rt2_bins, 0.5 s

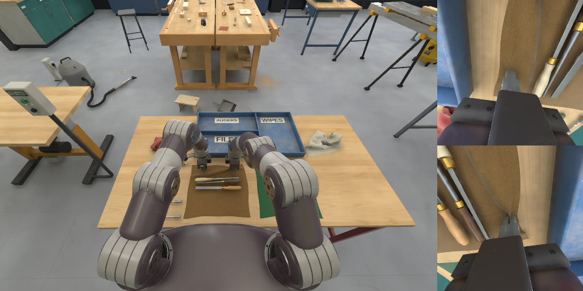R 515 -81 814, 1 0 -100, 100 1 1, 2. L 516 84 815, 0 0 -100, -100 -1 0, 0. Base. Head 0 52. Camera 20 0 1668, 61 0 -79, 0 -100 0

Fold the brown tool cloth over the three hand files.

0 124 128 143 128 128 128 252 123 128 143 128 128 128 251 128 128 128 128 128
